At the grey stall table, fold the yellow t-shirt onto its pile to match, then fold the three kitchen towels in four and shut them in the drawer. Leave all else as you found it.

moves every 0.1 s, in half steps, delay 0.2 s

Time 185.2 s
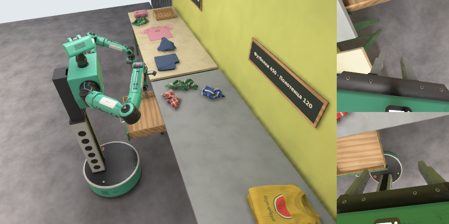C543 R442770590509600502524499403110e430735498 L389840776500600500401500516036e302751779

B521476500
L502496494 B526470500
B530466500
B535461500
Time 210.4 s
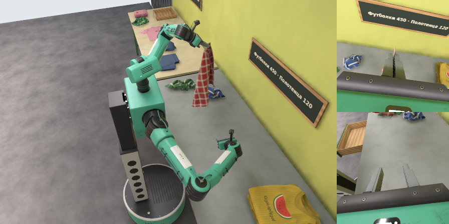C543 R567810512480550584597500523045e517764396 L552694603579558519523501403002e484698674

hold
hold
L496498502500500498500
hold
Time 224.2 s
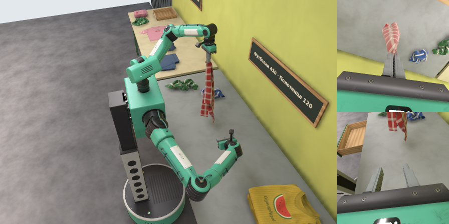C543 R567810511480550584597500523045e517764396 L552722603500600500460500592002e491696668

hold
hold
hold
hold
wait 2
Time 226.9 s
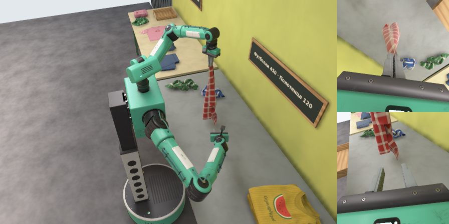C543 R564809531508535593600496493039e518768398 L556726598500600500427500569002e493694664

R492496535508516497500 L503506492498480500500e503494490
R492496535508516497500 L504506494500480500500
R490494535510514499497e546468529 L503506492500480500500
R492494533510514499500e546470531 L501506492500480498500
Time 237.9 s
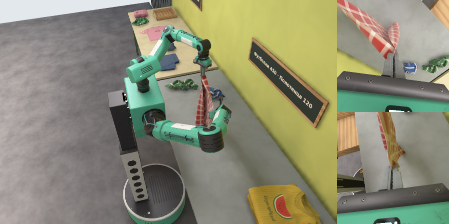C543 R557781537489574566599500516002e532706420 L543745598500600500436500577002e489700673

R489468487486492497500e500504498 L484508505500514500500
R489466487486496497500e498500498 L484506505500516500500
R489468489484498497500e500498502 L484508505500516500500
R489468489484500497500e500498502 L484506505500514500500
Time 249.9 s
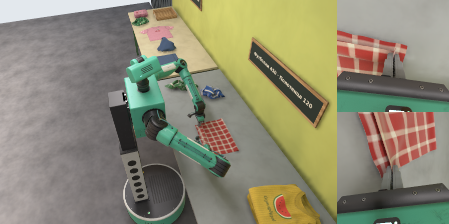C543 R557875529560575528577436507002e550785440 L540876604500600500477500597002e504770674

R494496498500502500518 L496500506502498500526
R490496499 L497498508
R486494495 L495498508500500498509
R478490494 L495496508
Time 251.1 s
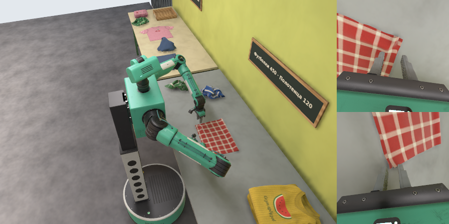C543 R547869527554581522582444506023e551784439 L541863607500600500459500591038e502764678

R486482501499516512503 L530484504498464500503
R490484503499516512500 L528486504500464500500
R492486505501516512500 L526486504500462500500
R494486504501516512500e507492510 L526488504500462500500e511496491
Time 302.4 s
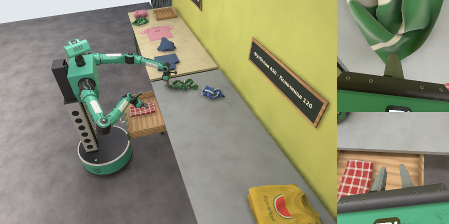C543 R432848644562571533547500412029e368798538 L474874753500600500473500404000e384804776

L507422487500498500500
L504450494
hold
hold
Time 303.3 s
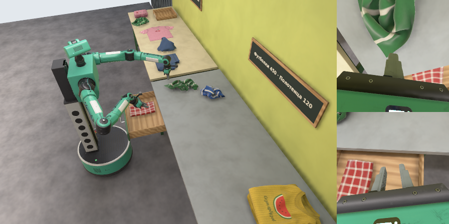C543 R432847644562571533547500412029e368798538 L476856750500600500474500403000e386795775

L492510503498476500505
L492510505500474500500
L490514503500470500504
L490514505500470498500
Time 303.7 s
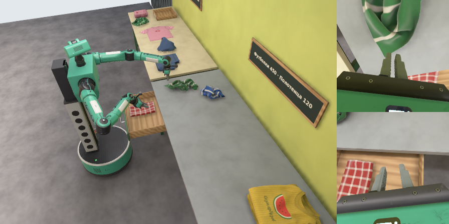C543 R432847644562571533547500412029e368798538 L476857750500600500486500401011e385796775

L490514505500470498504
L492514503500470500500
L492514501500470500505
L490514503500470500500
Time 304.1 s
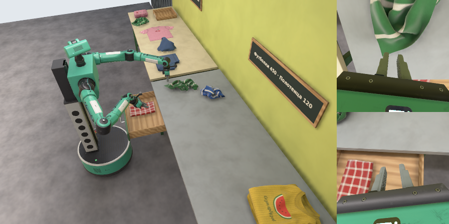C543 R432847644562571534547500412029e368798538 L474861751500600500508500400019e384798778

L490514505500470500504
L490514505498470500500e500504500
L492514503498470500504
L492512505500470500500
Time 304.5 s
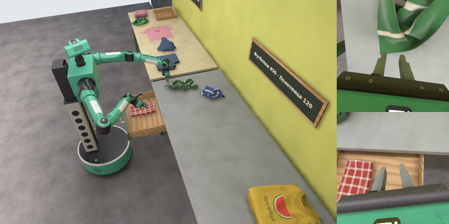C543 R432847644562571534547500412029e368798538 L473864751500600500529500404028e384800778

L492512503500470500505
L490514503500470500500
L490516503500470500500
L492526503500478500500
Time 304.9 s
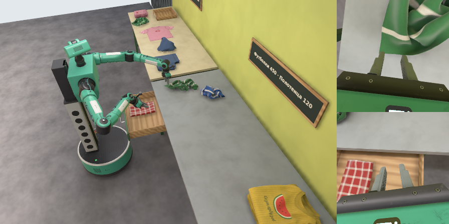C543 R432847644562571534547500412029e368798538 L472867751500600500549500413037e383801780

L496536502500486498500
L496538500
L496534500500498500500
L496518500
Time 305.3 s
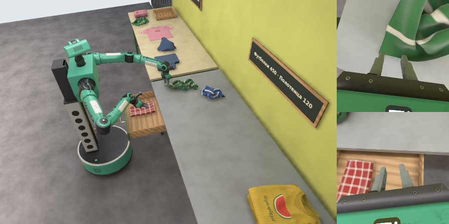C543 R432847644562571533547500412029e367798538 L471873752500600500563500422037e383805780

hold
L498498502
hold
hold
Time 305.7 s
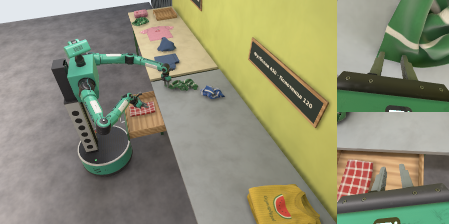C543 R432847644562571533547500412029e368798538 L471878751500600500564500423037e383807778

hold
L496500502
L496504502
L496506502
L498506500
L498506500
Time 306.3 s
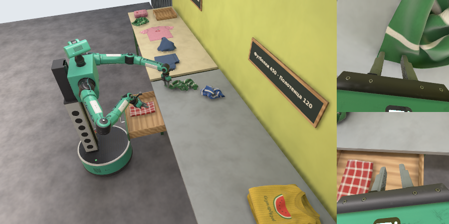C543 R432847644562571533547500412029e368798538 L471878752500600500564500423037e383807778

L496506500
L496504500
L496504500
L496506500
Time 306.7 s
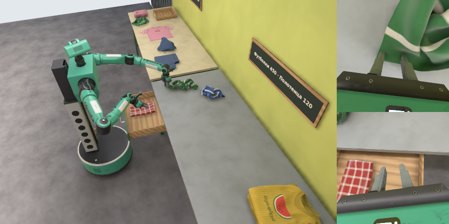C543 R432847644562571534547500412029e368798538 L471880752500600500564500423037e383808778

L496506500500500500497
L498506500
L498504500498500500494
L498506498
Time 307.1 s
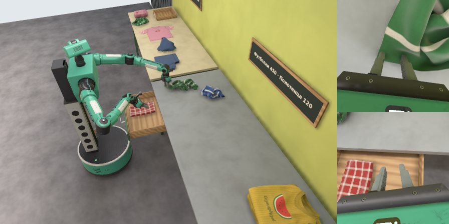C543 R432847644562571534547500412029e368798538 L471880751500600500564500423034e383808777

L498506498500500500496
L500504498
L500504498500500500495
L500506498
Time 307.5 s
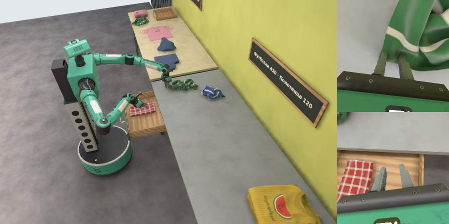C543 R432847644562571533547500412029e368798538 L471880751500600500564500423027e383808777

L498504498500500500495
L498504496
L500506498500500500496
L500506498
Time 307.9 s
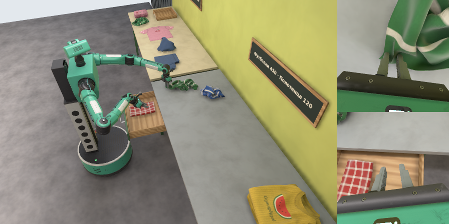C543 R432847644562571534547500412029e368798538 L472880751500600500564500423017e383808775

L498504498500500500496
L498504498
L498506498500500500497
L500506498
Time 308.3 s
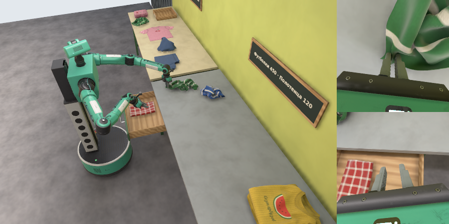C543 R432847644562571534547500412029e368798538 L472880750500600500564500423010e384808774

L500504498500500500495
L500504496
hold
hold
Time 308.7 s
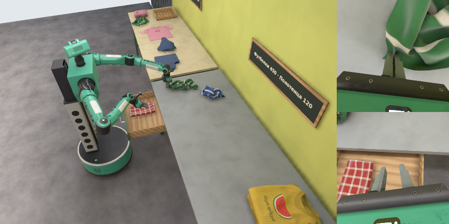C543 R432847644562571534547500412029e368798538 L473880750499600500564500423002e384808773

L496506500
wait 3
R498496502 L496502500
R498486502e502488502 L496492500e502492494
R498472502e502474502 L496478500e501478492
R498458500e500462500 L498460500e499462492
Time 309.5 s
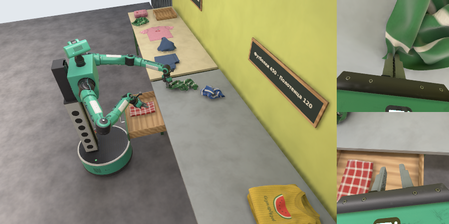C543 R432847644562571533547500412029e368798538 L473880749500600500564500423002e384808773

R496448500e500460500 L496446500e502458496
R496452502e502464502 L496452500e502462496
R498464502e502470502 L496464500e501470492
R498470502e502472502 L498470502e501470488
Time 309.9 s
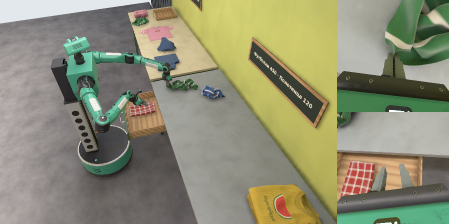C543 R432840644562571534547500412029e367791538 L473873749500600500564500423002e384802774

R498466500e502468502 L498466500e499468490
R496466500e502468502 L496466500e499468490
R496462502e502466502 L494462500e501466492
R498462502e502464502 L496460502e501464492
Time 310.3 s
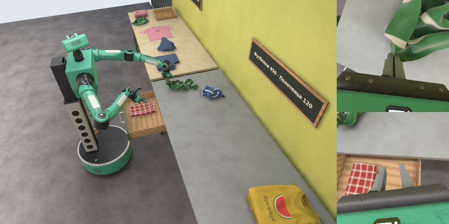C543 R432833644562571534547500412029e368784538 L473866749500600500564500423002e384795774

R498464502e502466502 L498464502e501468490
R498466500e502470502 L496468502e501470490
R496466502e502468502 L496466500e501468490
R498462502e502466502 L496462500e501466492
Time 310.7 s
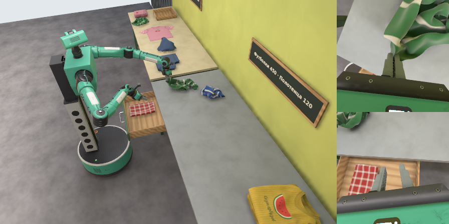C543 R432825644562571534547500412029e368777538 L473859749500600500564500423002e384787774

R498464502e502468502 L496464500e501468490
R498464500e502468502 L496464502e501468490
R496464502e502466502 L496464502e501466490
R496464502e502464502 L498464500e501464488
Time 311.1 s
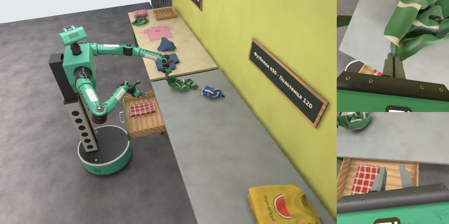C543 R432818644562571534547500412029e367770538 L473852749500600500564500423002e384781774

R496470502e502468502 L496470500e503468488
R498482500e502478502 L496482500e501480486
Le501492486
hold
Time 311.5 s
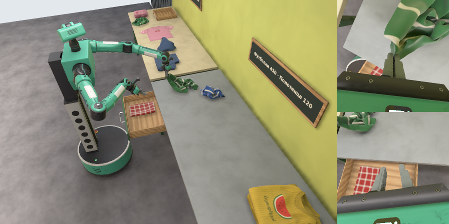C543 R432812644562571534547500412029e367763538 L473845749500600500564500423002e384773773

hold
hold
hold
L496496502
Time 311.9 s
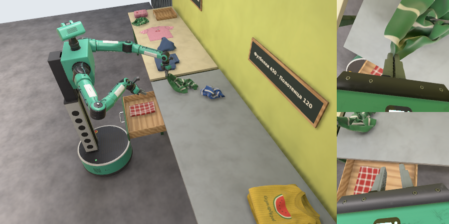C543 R432811644562571533547500412029e367761538 L473845749499600500564500423002e384772773

L496496502
R494498504502498498500 L494480500500502498500
R487496509504494496500 L492458499500506498500
R481496513508490493500 L490432497498508500500
R477496516509488491500 L488418495498510500500
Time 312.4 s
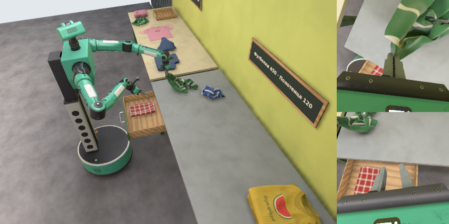C543 R432811644562570535548501412029e367761538 L473842749500600500563500423002e384772774

R475496518511488489500 L487406493500512500500
R471496520511486489500 L487400493500512500500
R469494520511484489500 L485394493500514500500e505448512
R469494520511484491500 L483394493500514500500e501444512
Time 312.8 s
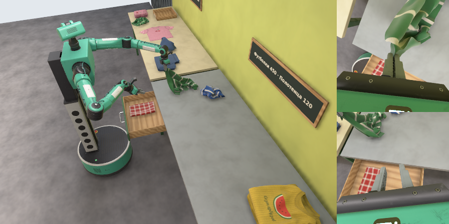C543 R427811647563563545556503417029e364761536 L471825748500600500557500418002e383765780

R469494520511486491500 L480394493500514500500e499444512
R469496520513486489500 L476396494500514500500
R471496520513486489500 L472398494500516500500
R471496520511484489500 L466398494498520502500
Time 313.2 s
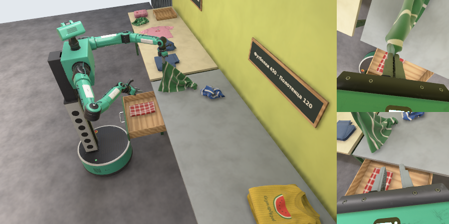C543 R422810651562555556564505424029e360760534 L468804746501600500549500413002e382754785

R471494520511484489500 L462400495500522502500
R469494520511486489500 L458402495500522500500
R469494520513486489500 L455402493500522500500e491452513
R469496520513484489500 L454402495500522500500e489450513
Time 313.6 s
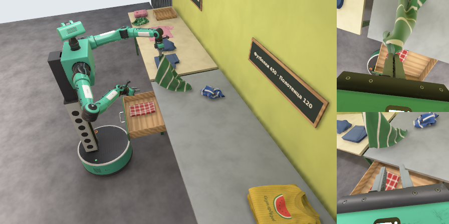C543 R416809655559545567573506432029e357761533 L462783745501600500536500407002e380745789

R469496518511484489500 L451404493500522500500e487446511
R469496518511486489500 L447408492500522500500e479430513
R467496518511486491500 L439414490500520502500e471418516
R467494518511484489500 L429418487500520502500e461414521
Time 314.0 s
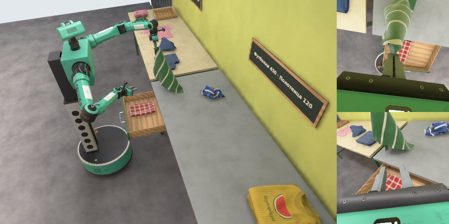C543 R410809659554534576580505440029e355762532 L452764743501600500521500402002e377735793

R469494518511484489500 L421428483500520500500e463432523
R469496518513486489500 L417436482498520500500e459438523
R469496518513486489500 L413442482498518502500e459446521
R469496518511484489500 L410444480500518502500e459450519
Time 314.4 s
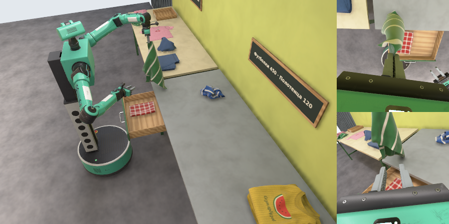C543 R404808662548524584586504450029e353764532 L438748740501600500507500400002e370718798

R471494518509486489500 L416448480500516500500e461450515
R473494516509488491500 L425454483500516500500e465458512
R477496514508490493500 L439464488500512502500e476474508
R483498509506492496500 L453472491500510502500
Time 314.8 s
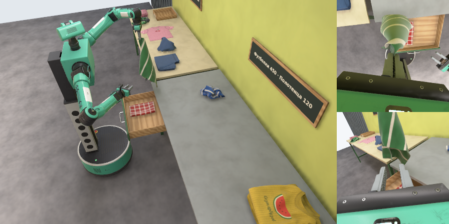C543 R399808666540514590591501459029e352769532 L421737736501600500495500400002e361706803

R488498507504494496500 L472482496
hold
hold
hold
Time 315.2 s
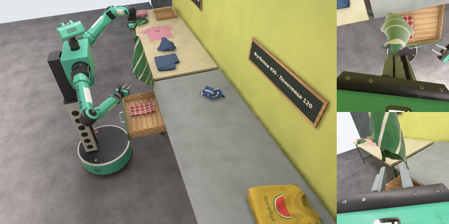C543 R396807667536509593593499464029e352771532 L413732734500600500489500401002e357702804

hold
hold
hold
hold
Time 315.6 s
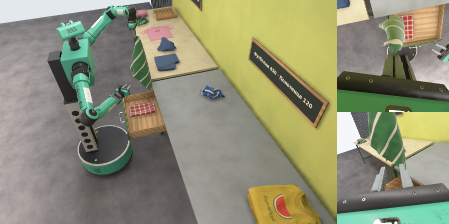C543 R396807667536509593593499464029e352771532 L413732734500600500489500401002e357702804

hold
hold
hold
hold
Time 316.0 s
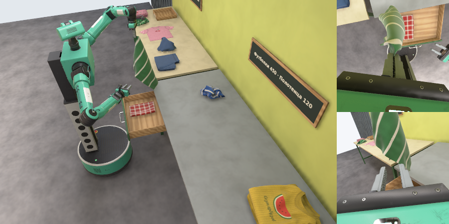C543 R396807667536509593593499464029e352771532 L413732734500600500489500401002e357702804

hold
hold
hold
hold
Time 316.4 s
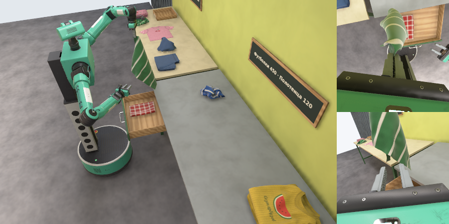C543 R396807667536509593593499464029e352771532 L413732734500600500489500401002e357702804

hold
hold
hold
hold
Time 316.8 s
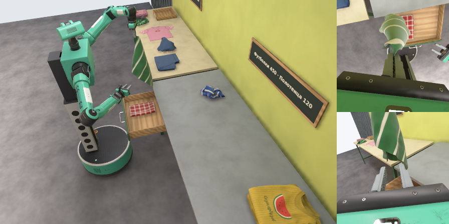C543 R396807667536509593593499464029e352771532 L413732734500600500489500401002e357702804

hold
hold
hold
hold
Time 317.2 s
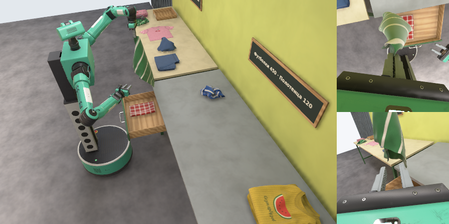C543 R396807667536509593593499464029e352771532 L413732734500600500489500401002e357702804

hold
hold
B502497500
B505493500
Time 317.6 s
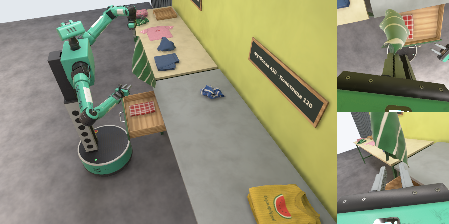C543 R396807667536509593593499464029e352771532 L413732734500600500489500401002e357702804

B508487500
L502500496 B511482500
B514477500
B517473500
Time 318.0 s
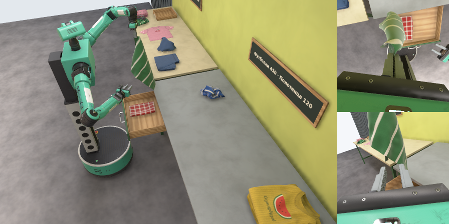C543 R399807665536509593593499464029e354771530 L416732732500600500489500401002e359702802

B520468500
B523464500
B526460500
B528456500
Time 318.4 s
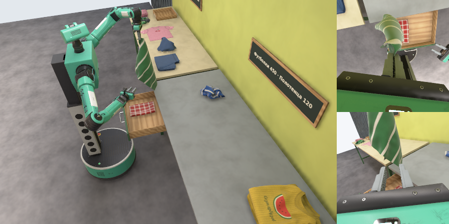C543 R409807655536509593593499464029e363771521 L426732722500600500489500401002e368702793

B531451500
B533448500
B535445500
B536443500
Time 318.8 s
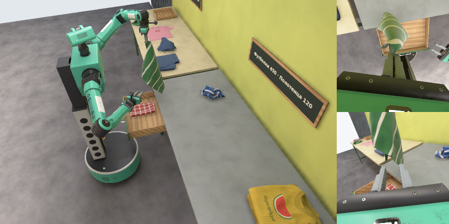C543 R425807639536509593593499464029e379771507 L442732706500600500489500401002e383702778

B537441501
B539439501
B540437500
B541435500
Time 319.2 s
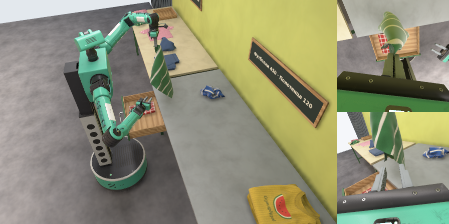C543 R445807620536509593593499464029e399771487 L462732686500600500489500401002e403702759

B542434500
B542434500
B541434500
B541434500
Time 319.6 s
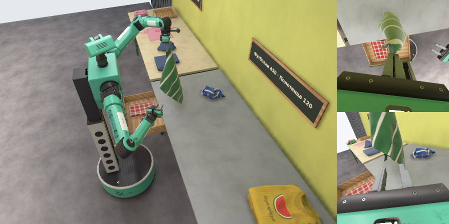C543 R468807597536509593593499464029e422771465 L486732664500600500489500401002e426702737

B541436500
B540437500
B539438500
B538440500
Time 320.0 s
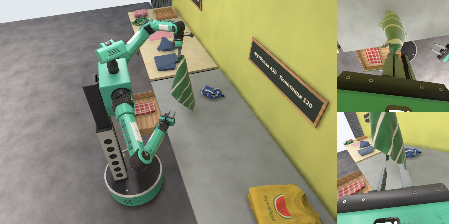C543 R491807575536509593593499464029e445771443 L508732642500600500489500401002e449702714

B537442500
B535445500
B533448501
B531452501
